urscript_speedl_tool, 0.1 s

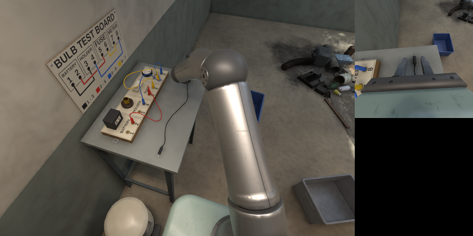R 64 618 731, 24 64 73, 95 0 -31, 37. Camera 1505, 0 81 58, 100 0 0

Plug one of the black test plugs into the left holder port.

speedl(in_tool([-0.043, -0.002, 0.110, -0.01, -0.04, -0.01]), a=5)
rq_move(181)
